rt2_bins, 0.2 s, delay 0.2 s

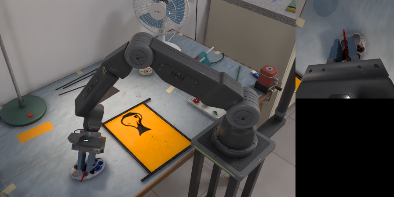R 309 351 34, -42 57 -71, 81 59 0, 18. Camera -298 627 861, 57 -51 -64, -67 -74 0

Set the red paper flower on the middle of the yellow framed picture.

0 126 105 145 127 130 119 154
